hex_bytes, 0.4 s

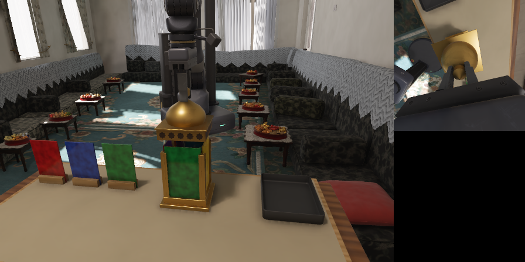R -34 155 706, 0 100 0, -19 0 -98, 27. Base. Camera 474, -1 34 94, 100 3 0

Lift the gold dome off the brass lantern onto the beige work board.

5F794D735800800800FFB800800800
